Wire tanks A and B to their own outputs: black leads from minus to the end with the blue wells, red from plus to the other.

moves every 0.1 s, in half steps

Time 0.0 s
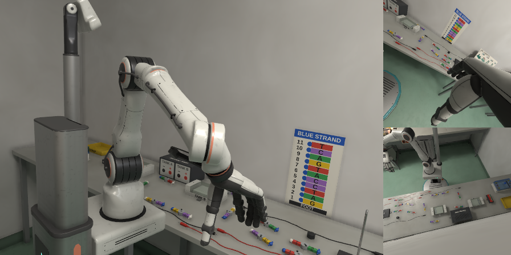C512 R529607430499600501570500571136t521485675i530648677m506649678r482650673l460647646e458512486

R500498503
Ri499500500m500497500
Ri497500500m500473498r500485502l500497502
Ri494500500m501438479r501441491l502469509
Ri493500499m502424446r502416458l509424494
Rm503445439r503430424l510414454
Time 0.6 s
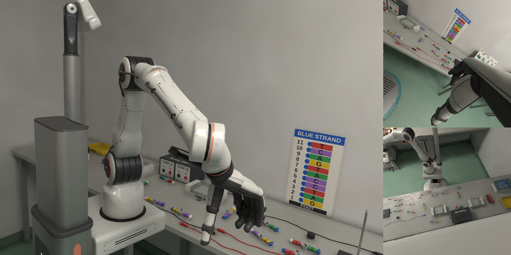C512 R529607430499600501570500571110t521484675i524647677m507585654r483588661l464609655e458512486

Rm502477457r502469435l506446436
Rm501495484r501494470l501486452
Rm500498491r501500497l500501478
Ri500501500m500500493r501500496l501501493
R505500516501500502500t500506501i500496500m500500495l501501495
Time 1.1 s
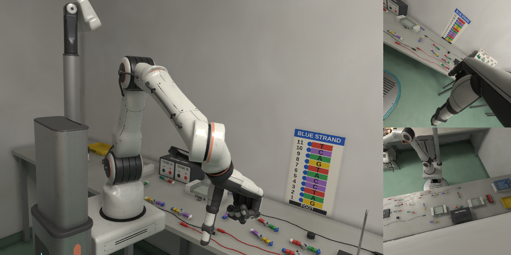C512 R529607430499600501570500571097t521484675i522643678m509561607r486557599l469555587e458512486

R514502540502498503500t500511501i500490500
R524502570504498505500t500513501i500488500
R531500592505496506500t500513500i500489499
R534502605508494507500t500512500i500488500
R535502607508494507500t499512500i499488500
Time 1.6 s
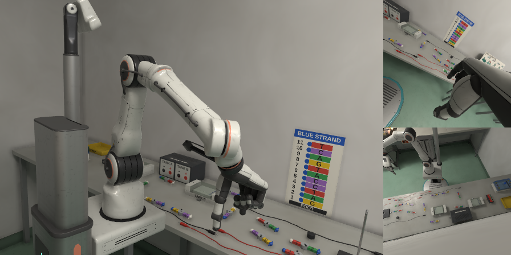C512 R535608449494600505568501573070t522503676i522626678m509562606r486557594l470556585e458511493

R537502606507494505500t500513500i500487499
R537502606507492505500t500512500i500488494
R534502605507492505500t500510499i500488485
R535502607505492506500t500509494i501488480
R537502609505492506500t500510487i502490486
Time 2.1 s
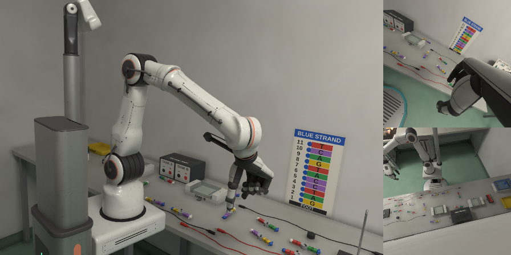C512 R545608478486599508562503578041t521521675i522604663m509562606r486557594l470556585e458510499

R537502606507492505500t501509484i502490494
R535502607507490505500t500504491i501490499
R536502604505490503500t502506490i501494499
R536502604505492503500t502510494i501496500
R535502607505492503500t502510495i500498500
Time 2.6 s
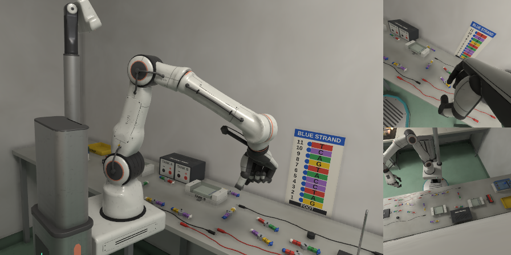C512 R554609507478597509555504584022t523534656i525592657m509562605r486557594l470556585e463510502

R537504609504492505500t501508499
R535502607504494505500
R537502606504496502500
R537502606504496502500t500502500
R536502604504496502500t500502498i501494498m500500499r500500498l500500499
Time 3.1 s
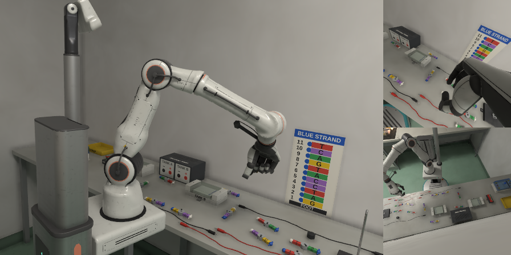C512 R564610536472596509549506587013t524542655i524591657m509562605r486557594l470556585e474513507

R535502607506498501500t500499500i500499500m500501500r499500500l500499500
R534502603506500501500t500502499i500496499m500500499r500500499
R536502604504500499500t500500501i500502501m500500501r500500501l501500501
R534502603504500499500
R534502603506502501500i500502500
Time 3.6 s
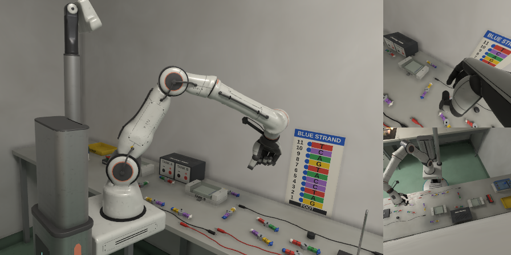C512 R574611565469595510547506588011t524544655i525590657m509561605r486557594l470555585e485518514

R534502603507502499500
R536502604506504498500
R536502604507506499500
R533500601509506498500
R529500586
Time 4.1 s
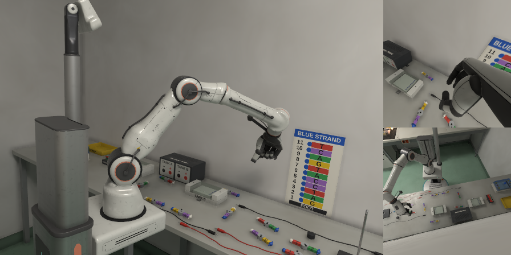C512 R584612594468593515549503587011t524543655i525590656m509562605r486557594l470556585e497527524

R522500564506504498500
R514500537506504498500
hold
hold
hold
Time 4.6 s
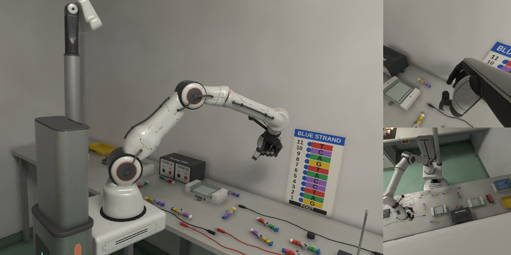C512 R587613604469593518550501586011t524543655i525590656m509562605r486557594l470556585e500530528

hold
hold
R499496498
hold
hold
hold
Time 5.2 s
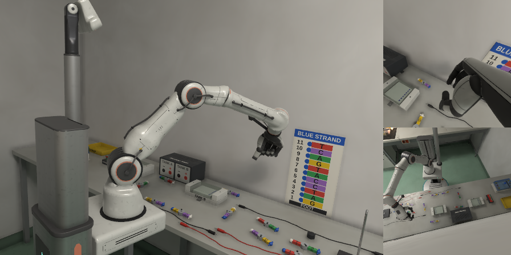C512 R587612604469593518551500586011t524543655i525590656m509562605r486557594l470556585e500530528

R499502498
R499510498e500512500
R498520497e500524500
R496528498e500534500
R497536500e500540500
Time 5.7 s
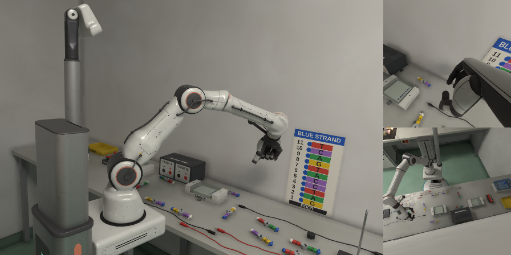C512 R587618603469593518551500586011t524543655i525590656m509562605r486557594l470556585e499534528

R497546500e503544500
R499552498e504544502
R499544498e503540500
R499538498e501540502
R497536500e500540500
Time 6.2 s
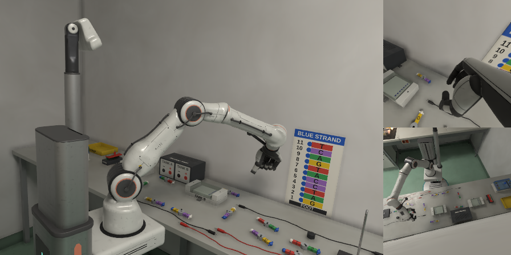C512 R587631603469593518551500586011t524543655i525590656m509562605r486557594l470556585e500546528

R497536500e500540500
R497538500e500540500
R499536498e500540500
R499538498e500542500
R499540498e500542500
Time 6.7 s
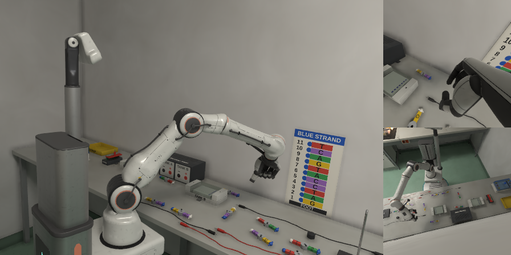C512 R587642603469593518551500586011t524543655i525590656m509562605r486557594l470556585e500557528

R497538500e500542500
R497540500e500542500
R499540498e501542502
R499538498e501540502
R499534498e500538500
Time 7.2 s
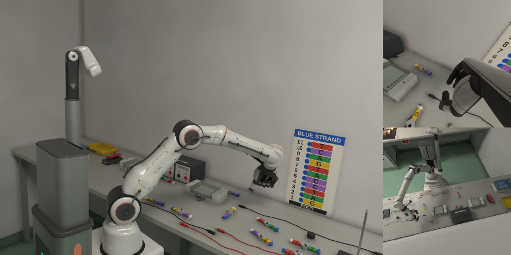C512 R587654603469593518551500586011t524543655i525590656m509562605r486557594l470556585e500568528

R497534500e500540500
R497536500e500542500
R497540500e501542502
R499538498e501542502
R500530500e500540500
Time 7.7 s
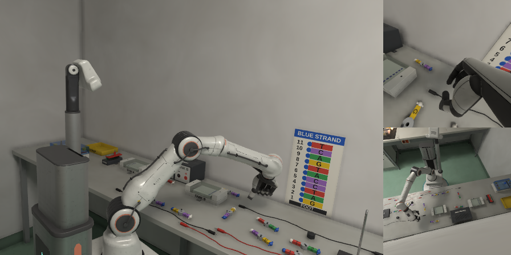C512 R587664603469593518551500586011t524543655i525590656m509562605r486557594l470556585e500580528

R500518500e499530498
Re500516500
hold
hold
hold
hold
